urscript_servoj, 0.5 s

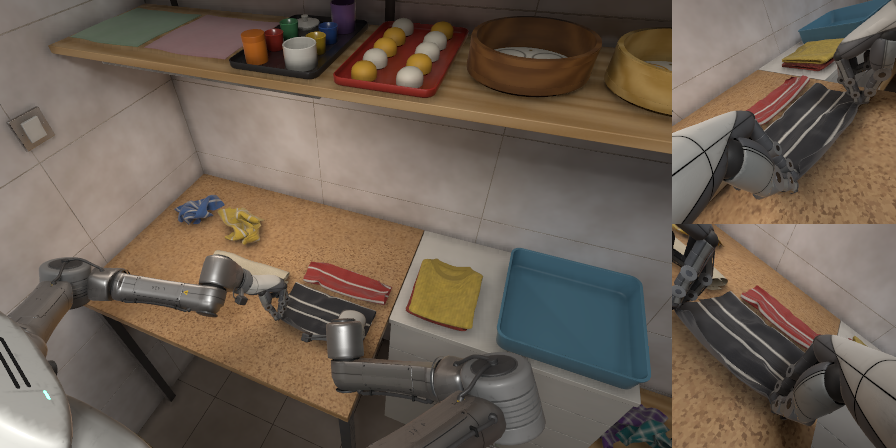R joints 71 51 -106 117 18 -55 106, 582 -109 834, -3 7 -100, 98 17 -2, 0, tips 17 42 135, 24 50 134, 5 52 136, -11 47 60. L joints 47 50 -70 115 39 -51 61, 586 90 848, -14 -20 -97, -90 43 4, 0, tips 16 -39 136, 24 -47 133, 9 -53 136, -11 -46 60. Torso joints 748. Base. Camera 83 -367 1806, 64 33 -69, 41 -91 -5
servoj([1.2310, 0.8987, -1.8530, 2.0502, 0.3194, -0.9548, 1.8575]) # right
rq_move(255) # right
set_thumb([0.017, 0.042, 0.135]) # right
set_index([0.024, 0.050, 0.134]) # right
set_middle([0.005, 0.052, 0.136]) # right
set_ring([-0.011, 0.047, 0.060]) # right
servoj([0.8180, 0.8799, -1.2185, 2.0085, 0.6805, -0.8861, 1.0634]) # left
rq_move(255) # left
set_thumb([0.016, -0.039, 0.136]) # left
set_index([0.024, -0.047, 0.133]) # left
set_middle([0.009, -0.053, 0.136]) # left
set_ring([-0.011, -0.046, 0.060]) # left
set_torso([0.748])
set_base([0.000, 0.000, 0.0000])

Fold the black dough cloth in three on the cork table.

servoj([1.2247, 0.9762, -1.8189, 2.0526, 0.3692, -0.7866, 1.8272]) # right
set_thumb([0.019, 0.061, 0.128]) # right
set_index([0.023, 0.044, 0.132]) # right
set_middle([0.005, 0.043, 0.131]) # right
set_thumb([0.019, -0.066, 0.127]) # left
set_index([0.023, -0.043, 0.131]) # left
set_middle([0.006, -0.043, 0.131]) # left
